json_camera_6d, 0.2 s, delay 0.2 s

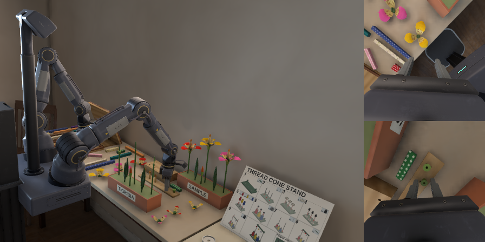R -80 356 1818, -8 95 30, -12 29 -95, 32. L -520 148 1852, 2 96 29, -13 29 -95, 56. Base. Camera 925, 8 -95 -30
{"right": {"position": [-0.080, 0.356, 1.818], "rotation": [0.990, 0.109, -0.089, -0.117, 0.291, -0.949], "gripper": 0.032}, "left": {"position": [-0.520, 0.148, 1.852], "rotation": [0.991, 0.019, -0.135, -0.134, 0.291, -0.947], "gripper": 0.056}, "base": [0.000, 0.000, 0.000]}

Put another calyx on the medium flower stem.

{"right": {"position": [-0.080, 0.356, 1.818], "rotation": [0.990, 0.111, -0.088, -0.118, 0.298, -0.947], "gripper": 0.013}, "left": {"position": [-0.520, 0.148, 1.852], "rotation": [0.991, 0.019, -0.135, -0.134, 0.291, -0.947], "gripper": 0.056}, "base": [0.000, 0.000, 0.000]}
